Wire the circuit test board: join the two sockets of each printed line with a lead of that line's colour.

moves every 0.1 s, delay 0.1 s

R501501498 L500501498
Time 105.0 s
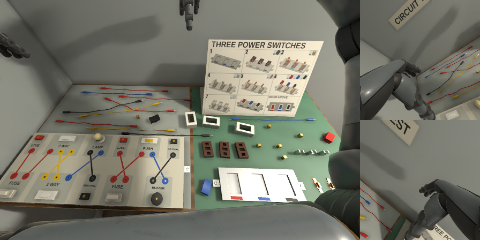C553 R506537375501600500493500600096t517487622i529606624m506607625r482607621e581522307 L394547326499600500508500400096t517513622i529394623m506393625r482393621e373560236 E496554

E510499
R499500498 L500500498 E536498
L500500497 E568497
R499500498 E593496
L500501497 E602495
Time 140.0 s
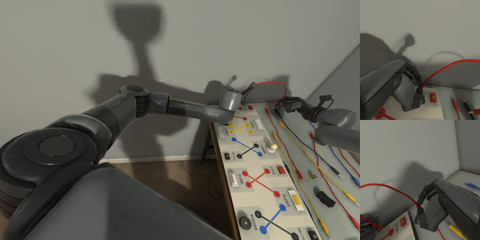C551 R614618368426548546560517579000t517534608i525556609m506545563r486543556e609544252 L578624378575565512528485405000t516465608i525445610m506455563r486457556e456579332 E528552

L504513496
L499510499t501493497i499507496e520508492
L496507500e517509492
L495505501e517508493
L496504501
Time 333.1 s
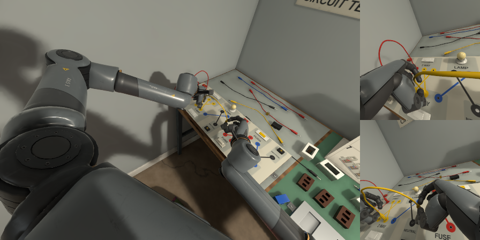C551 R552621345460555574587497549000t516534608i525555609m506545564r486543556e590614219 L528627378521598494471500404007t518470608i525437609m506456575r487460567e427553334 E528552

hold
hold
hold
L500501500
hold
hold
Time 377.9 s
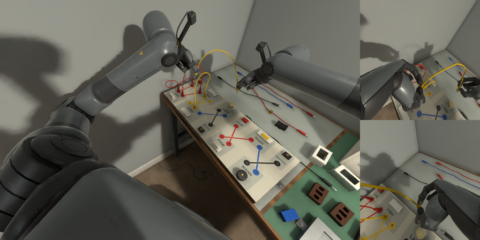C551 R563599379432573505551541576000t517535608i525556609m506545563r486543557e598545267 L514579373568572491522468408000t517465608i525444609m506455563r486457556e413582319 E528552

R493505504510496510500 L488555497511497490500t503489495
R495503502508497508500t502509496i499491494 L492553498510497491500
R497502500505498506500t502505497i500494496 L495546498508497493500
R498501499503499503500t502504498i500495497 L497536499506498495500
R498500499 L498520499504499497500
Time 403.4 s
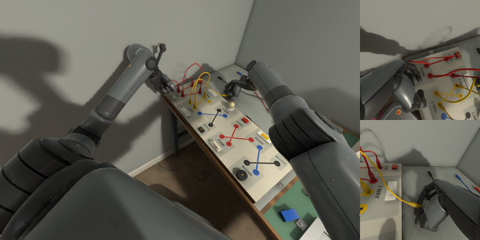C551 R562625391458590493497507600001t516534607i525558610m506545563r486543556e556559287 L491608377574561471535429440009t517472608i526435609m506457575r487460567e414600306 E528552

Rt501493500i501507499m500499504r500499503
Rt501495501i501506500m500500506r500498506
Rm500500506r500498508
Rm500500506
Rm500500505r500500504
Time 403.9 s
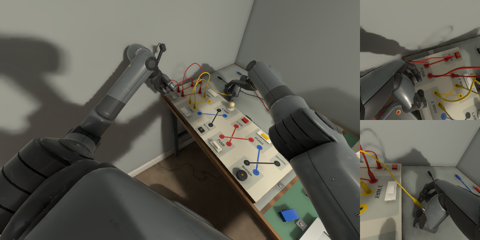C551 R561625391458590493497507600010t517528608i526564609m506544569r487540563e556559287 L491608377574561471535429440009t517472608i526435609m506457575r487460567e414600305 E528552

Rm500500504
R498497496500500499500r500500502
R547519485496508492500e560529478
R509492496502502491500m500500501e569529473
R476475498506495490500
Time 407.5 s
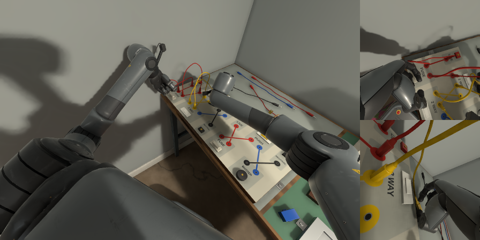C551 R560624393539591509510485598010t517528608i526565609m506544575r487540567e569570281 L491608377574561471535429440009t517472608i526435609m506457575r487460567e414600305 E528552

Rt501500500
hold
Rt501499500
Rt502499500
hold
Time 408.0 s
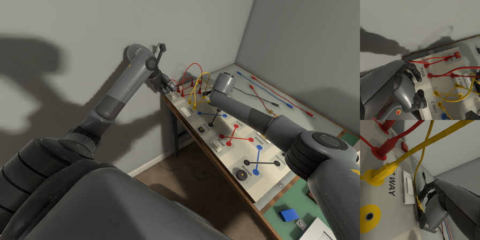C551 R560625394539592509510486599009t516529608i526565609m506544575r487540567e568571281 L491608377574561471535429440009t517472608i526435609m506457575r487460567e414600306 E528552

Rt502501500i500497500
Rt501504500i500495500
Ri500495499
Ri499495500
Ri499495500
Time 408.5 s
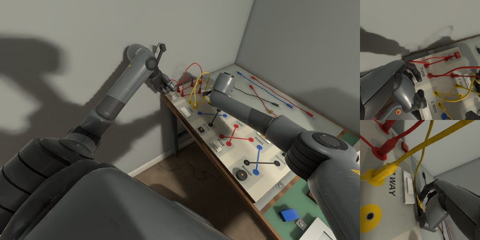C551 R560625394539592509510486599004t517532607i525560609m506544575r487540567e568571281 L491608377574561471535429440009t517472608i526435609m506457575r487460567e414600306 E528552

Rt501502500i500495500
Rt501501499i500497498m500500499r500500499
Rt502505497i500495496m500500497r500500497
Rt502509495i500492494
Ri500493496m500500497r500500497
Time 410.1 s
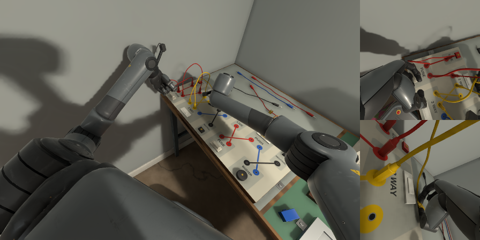C551 R560625393539592509510486598000t516534607i525556608m506545564r487542557e568571281 L491608377574561471535429440009t517472608i526435609m506457575r487460567e414600306 E528552

R499485499503505507500t502503499i500497499m500500499e516494495
R497476499505507511500e519492495
R495470498506508514500e521493494
R493467497506508514500t502504498
R492466497506509514500
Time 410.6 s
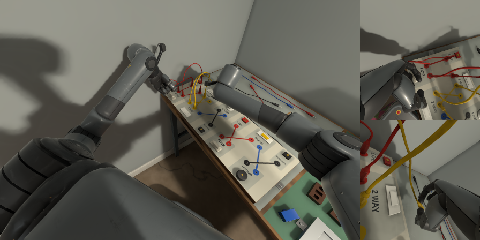C551 R558614393522596514524481595000t517534607i525556609m506545563r486543556e574568279 L491608377574561471535429440009t517472608i526435609m506457575r487460567e414600306 E528552

R490466496506509514500
R489468495505509514500
R488468494505509514500
R488470493506510514500e514498493
R487471492506510514500
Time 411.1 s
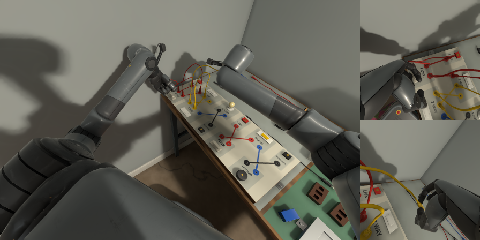C551 R552595391499597523545481587000t517534607i525556609m506545563r486543556e580566277 L491608377574561471535429440009t517472608i526435609m506457575r487460567e414600305 E528552

R486473491505509514500
R485477491505510514500
R485480490505510514500
R485485489505510513500
R486490489506511513500
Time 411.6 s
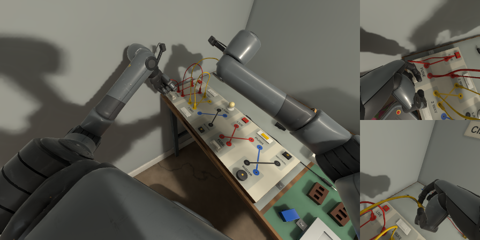C551 R544582386478591535565487575000t517534607i525556609m506545563r486543556e582567276 L491608377574561471535429440009t517472608i526435609m506457575r487460567e414600306 E528552

R486495489506511513500
R488500489505510513500
R488508489505510513500e507519487
R488515489506511513500
R489523489506511512500
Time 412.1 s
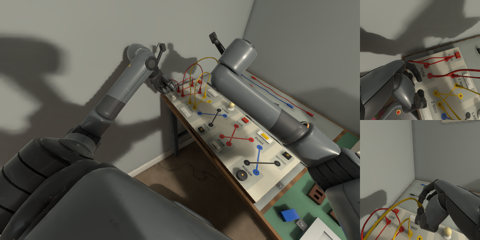C551 R538581380464579550580499559000t517534607i525556609m506545563r486543556e582576273 L491608377574561471535429440009t517472608i526435609m506457575r487460567e414600306 E528552

R490531490506511512500
R492540493506512512500
R493546494505511512500e499530477
R496544496504509509500e501524479
R497535498504507506500e501518483
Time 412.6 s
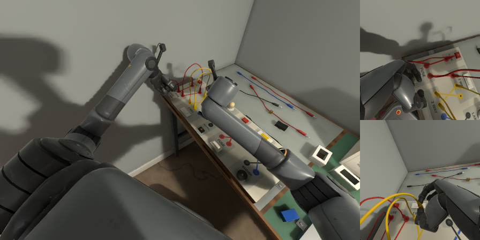C551 R534600376459564565590514542000t517534607i525556609m506545563r486543556e578592265 L491608377574561471535429440009t517472608i526435609m506457575r487460567e414600306 E528552

R498519499502503503500
R498506500
R499501500500500500500
hold
R499502500i500496498
R497508502501500498500t502505498
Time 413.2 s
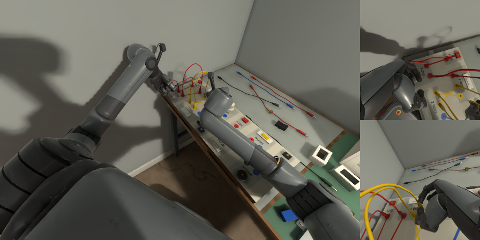C551 R534607376460560569591517539000t517534607i525556609m506545563r486543556e576597261 L491608377574561471535429440009t517472608i526435609m506457575r487460567e414600306 E528552

R496514503503500496500t501506498i499494498
R497514502502500496500
R499510500
R500507499500500500500t502507497
R501506499
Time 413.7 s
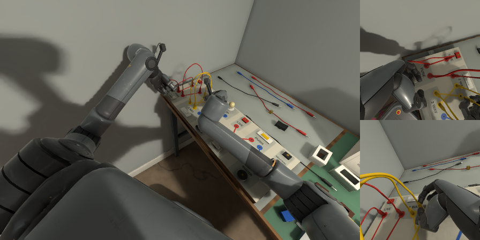C551 R534612377462560571591512539000t516534607i525555609m506545563r486543556e575598261 L491608377574561471535429440009t517472608i526435609m506457575r487460567e414600305 E528552

R500505499
R499504499498500499500
R499502498494500496500
R499500499490500493500
R499500499488500492500e504486511
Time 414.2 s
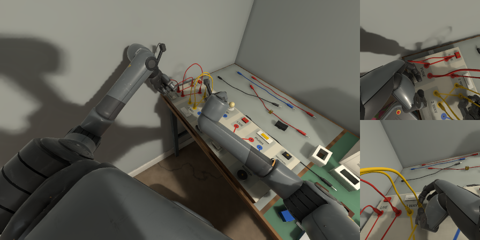C551 R534614377465565567592511538000t516534607i525555609m506545563r486543556e575598261 L491608377574561471535429440009t517472608i526435609m506457575r487460567e414600306 E528552

R499500499488500492500
R499500499493500495500
hold
R499501499499500500500
hold
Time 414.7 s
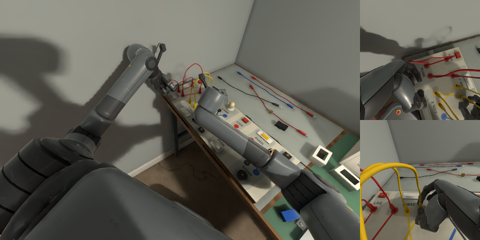C551 R535614376471576558593507537000t516534607i525555609m506545563r486543556e573593266 L491608377574561471535429440009t517472608i526435609m506457575r487460567e414600305 E528552

hold
hold
hold
hold
hold
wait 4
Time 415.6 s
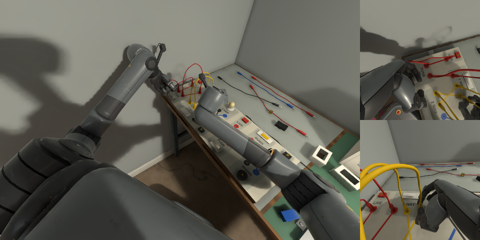C551 R535614376471577557593508537000t516534607i525555609m506545563r486543556e573593266 L491608377574561471535429440009t517472608i526435609m506457575r487460567e414600306 E528552

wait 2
R499502501502500501500
R499504502503500501500t503509496i499491494m500500501
R499506501502500501500t503511495i499489493
R499506501t504513494i499488492
R500506501t504515493i499486491
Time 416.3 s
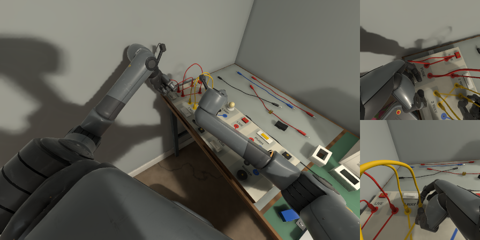C551 R535615377469574559592508537000t516534607i525555609m506545563r486543556e573594266 L491608378574561471535429440009t517472608i526435609m506457575r487460567e414600306 E528552

Rt505518492i499484489
Rt505520490i499482487
Rt505522488i498481485
Rt506524486i498479483
hold
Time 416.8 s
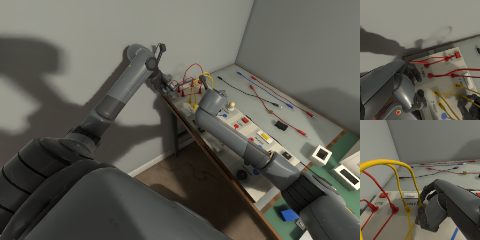C551 R535615377469574560592508538000t515535607i525554609m506545564r486543556e573594266 L491608378574561471535429440009t517472608i526435609m506457575r487460567e414600306 E528552

R502506501
R502506501
hold
hold
R502502500t507518491i499484488
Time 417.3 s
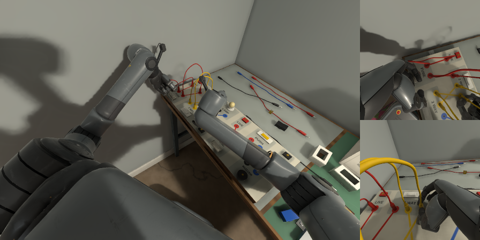C551 R534616377469574559592508538000t514535606i525553608m506545564r486543556e573594265 L491608378574561471535429440009t517472608i526435609m506457575r487460567e414600306 E528552

R502501500t502506498i499494497
R502500500498500498500t500499500i500501500
R501498500496500497500t500499500
R499496501492501495500t500498499i500501499
R498493501488501493500t500498499i500501499
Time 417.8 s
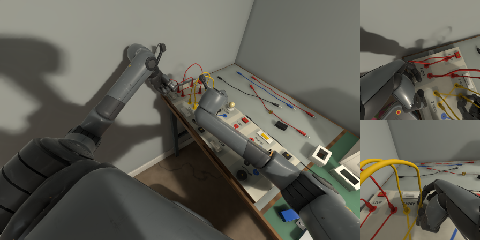C551 R535616376471577557593508537000t513533607i525555609m506545564r486543556e573594266 L491608377574561471535429440009t517472608i526435609m506457575r487460567e414600306 E528552

R497492500486500492500t500497500i500503500
R497493499486500492500t500497500i500503500
R498494499486500493500t501499501i500505500m500499503r500499503e496482513
R498494500486500493500t502501501m500500506r500499505e495480514
R497493500486500492500t503502501m500500506r500499505
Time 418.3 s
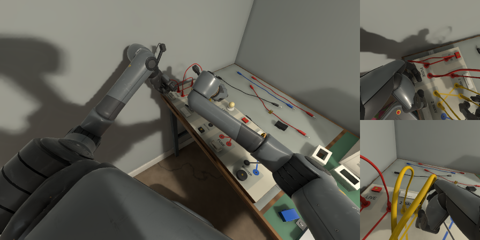C551 R535612376483592536594504535006t514530606i525559609m506545564r486542557e566585275 L491608377574561471535429440009t517472608i526435609m506457575r487460567e414600306 E528552

R497494500487500492500m500500506r500499506
R498497500492500495500t502500500m500499505r500499505
R499499500m500499504r500499504
hold
hold
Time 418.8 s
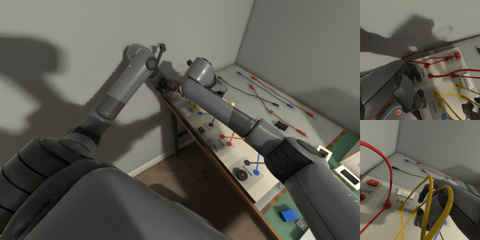C551 R535610375493598520594500534005t517531607i525561609m506544574r487540566e560577280 L491608377574561471535429440009t517472608i526435609m506457575r487460567e414600305 E528552

R499502500t500503500i500498500
Rt500505500i499495500
R499502499
Rt500503500i499495500
Rt500503500i499495500
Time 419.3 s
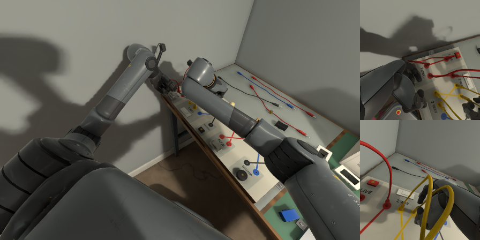C551 R535610375493598520594500534000t517535607i525557609m506544575r487540566e560577280 L491608377574561471535429440009t517472608i526435609m506457575r487460567e414600305 E528552

R498501500i499495500
R498503501t500503500i499495500
R498505500t500504500i499495499
R498508500500500501500t500501500i500499500
R499512500t501509495i499492494m500500499r500500499
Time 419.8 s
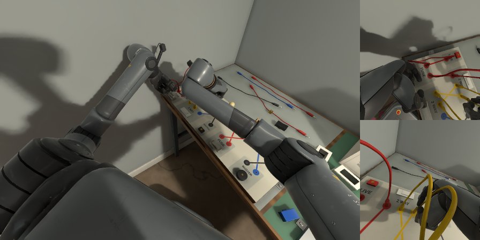C551 R535610375493598520594500534000t517537608i524552609m506544575r487540566e560578280 L491608378574561471535429440009t517472608i526435609m506457575r487460567e414600306 E528552

R499514501t503518489i499484488m500500497r500500497
R499516501t504524485i498478483 L499502501
R498518501m500500497r500500497
R498520501i498479484m500500497r500500497
R499517501m500500497r500500497
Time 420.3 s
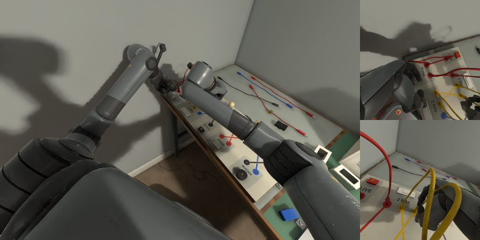C551 R535613376492597521594500534000t518538606i524551607m506544571r487540563e560579281 L491608378574561471535429439009t517472608i526435609m506457575r487460567e414600306 E528552

R499517500m500500497r500500497
Rm500500497r500500497
Rm500500497
R499515500i498479485r500501498
R499508501t503516491i499486491m500500501r500500501
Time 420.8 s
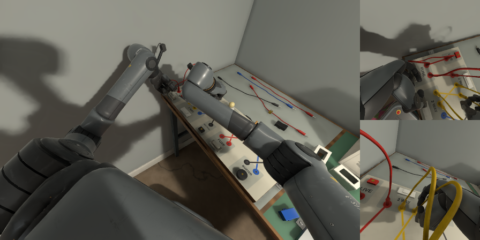C551 R536613376492597522594500535000t518538606i524551607m506544566r487540559e560579281 L492608378574561471535429439009t517472608i526435609m506457575r487460567e415600307 E528552

R500499500t501502498i500501498m500500506r500500505
R506492494499496500500t500492502i501512502m500500506r500500507e526498495
R513484487500493500500t499489502i501514502m500501506r500500506e544493491 L498498500500501500500
R519479483500492500500t500489501i501512502m500500504r500500504e552487487 L500485498504505501500
R521481483500492500500t500496500i500504500e548488485 L502474498508509503500
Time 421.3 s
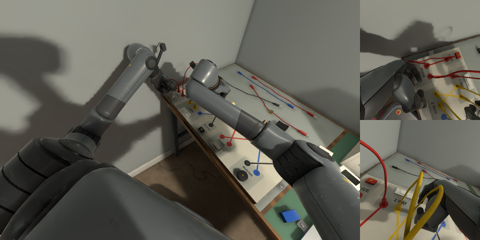C551 R538609372491598520592501539004t517532608i525561609m506544572r487540565e567577278 L491607377574561471535429440009t517472608i526435609m506457575r487460567e414599305 E528552

R522483485500493500500m500500501e542494482 L505471500510512504500
R524484485499493500500e538498479 L509472500510513505500
R526482485499494500500t500501500e536497478 L513475500510513505500
R528482484499495500500 L516478500511512505500
R529482483499495499500 L520481501510513506500
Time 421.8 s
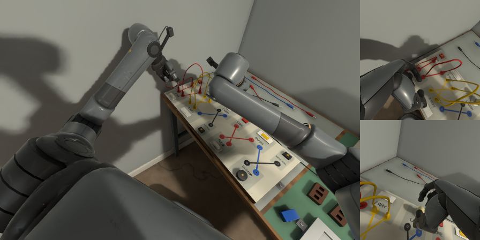C551 R552599364488598518586501551010t517528608i526565609m506544575r487540567e586573271 L496593378561572468525443422009t517472608i526435609m506457575r487460567e415592314 E528552

R529482484499495499500 L522483502510513506500
R530483484499495499500 L524486503510512506500
R530483484499495498500 L526488504509512507500
R530483484499496498500e527491472 L528489504509513507500
R530483484499496499500 L529491505509513507500
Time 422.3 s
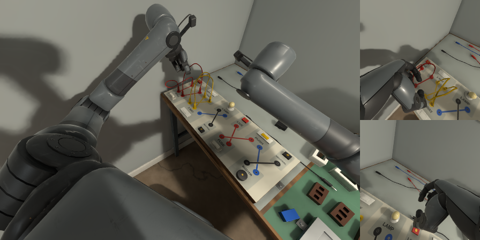C551 R569588355489598516580499560010t517528608i526565609m506544575r487540567e599571260 L509584380543585469511462408009t517472608i526435609m506457575r487460567e423583324 E528552

R528484484499496498500 L530493505509512507500
R527486484498497498500 L530493506509512507500
R526487485498497498500 L529494507508513508500
R524487486498497498500 L529495508508513508500
R523488487499498497500 L528496508508512508500
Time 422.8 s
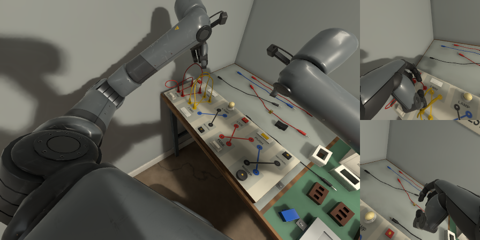C551 R585580346491599514576498565010t517528608i526565609m506544575r487540567e609567249 L525579383522594476492477403009t517472608i526435609m506457575r487460567e437574333 E528552

R521490488499498497500 L527497508508513508500
R518492489498498497500e511492478 L524497508507513508500
R515492490498499497500 L522497507506513508500
R513493491498499497500 L520498507506513508500
R511495492498499497500 L516498506506513508500
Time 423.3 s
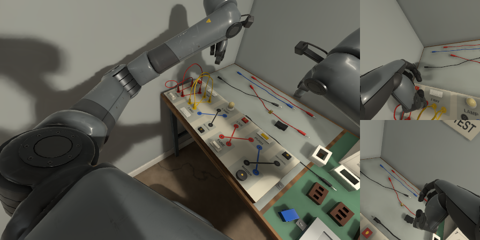C551 R597574340496599511573496568010t517528608i526565609m506544575r487540567e614562241 L540577389501599486470487405009t517472608i526435609m506457575r487460567e451564337 E528552

R508496494498499496500 L513499505506513508500
R505497495498500496500 L509500504505513509500
R501498497498500497500 L505500502504512507500
R499500499499500498500 L501500500503509505500
hold
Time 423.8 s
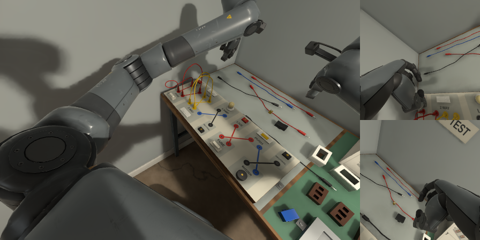C551 R603572337501600508572494569010t517528608i526565609m506544575r487540567e615560238 L547576392482598498450489414009t517472608i526435609m506457575r487460567e460558338 E528552

L498502499
L498502499500500500500
hold
B501500500
B508500500
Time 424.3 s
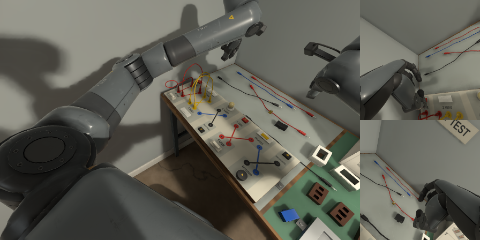C551 R603572337502600508572493569010t517528608i526565609m506544575r487540567e615560238 L547576392479598500447489416009t517472608i526435609m506457575r487460567e461558338 E528552

B520500500
R499502503499500500500 B533500500
B543500502
B550500502
B553500502
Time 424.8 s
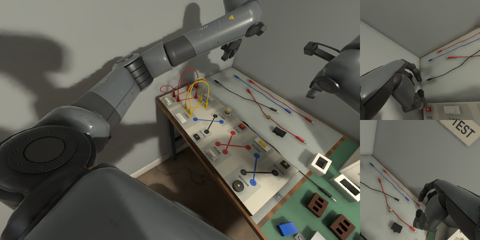C551 R603572337502600507572493569010t517528608i526565609m506544575r487540567e615560239 L547576392479598500447489416009t517472608i526435609m506457575r487460567e461558338 E528552

B550500502
B544500501
B535500498
B523500498
hold
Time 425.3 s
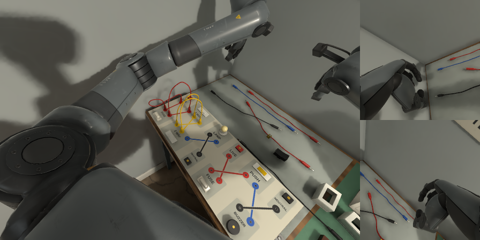C552 R607572334502600507572494569010t517528608i526565609m506544575r487540567e619560233 L551576390479598500447488416009t517472608i526435609m506457575r487460567e466556335 E528552

hold
hold
hold
hold
hold
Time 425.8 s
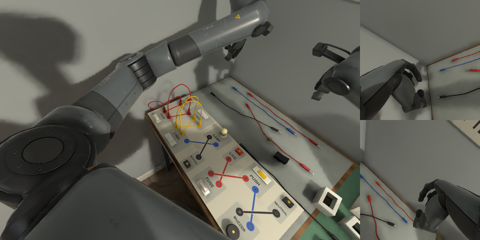C552 R607571335503600508572493569010t517528608i526565609m506544575r487540567e621560234 L551574390479598500447489416009t517472608i526435609m506457575r487460567e468556336 E528552

hold
hold
hold
R500500498
hold
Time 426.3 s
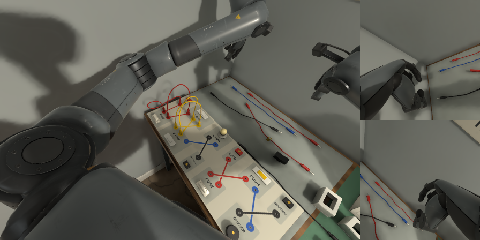C552 R607571335503600507572493569010t517528608i526565609m506544575r487540567e621560234 L551575390479598500447489416009t517472608i526435609m506457575r487460567e468556335 E528552

R499501500e502486500
Re504471498 L498500498
Re504464496
Re501465496
Re499468499
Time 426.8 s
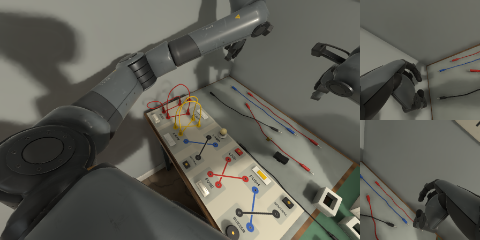C552 R607571335503600507572493569010t517528608i526565609m506544575r487540567e622549230 L551575390479598500447488416009t517472608i526435609m506457575r487460567e468556335 E528552

Re498471499
R499500499e496473502 L498501499
Re495474503
Re494474503
Re492475506
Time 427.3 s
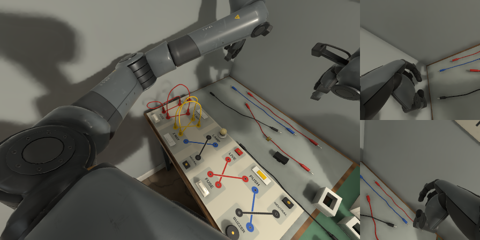C552 R607572335502600507572494569010t517528608i526565609m506544575r487540567e621531226 L551576390479598500447488416009t517472608i526435609m506457575r487460567e468556335 E528552

Re492477506
Re493483507
hold
hold
hold
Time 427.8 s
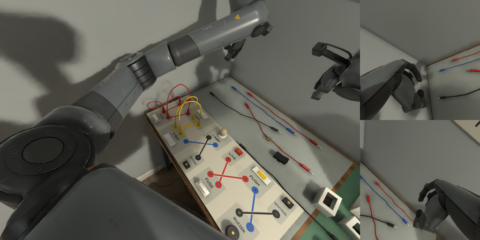C552 R607571335502600507572494569010t517528608i526565609m506544575r487540567e618520225 L551575390479598500447488416009t517472608i526435609m506457575r487460567e468556335 E528552

R501501495500500497500 L500501496500500504500
R504503490499500495500 L499505494501501508500
R509511479497502494500 L498515490502502511500
R512521473496503494500 L497527488502503512500
R506532480494504495500 L494538492501504509500
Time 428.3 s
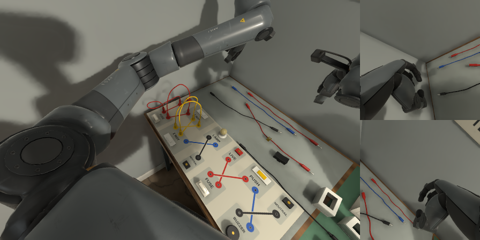C552 R609573330508600505573491568010t517528608i526565609m506544575r487540567e619521222 L551578388469595501447484417009t517472608i526435609m506457575r487460567e470556334 E528552

R499541491493504497500 L491544500501504505500
R491545505492504499500 L487545509501503501500
R486545514491504501500e493513547 L486542513502503498500
R484543517491504502500 L487538514502503496500
R484538518491504503500 L489534513502503494500
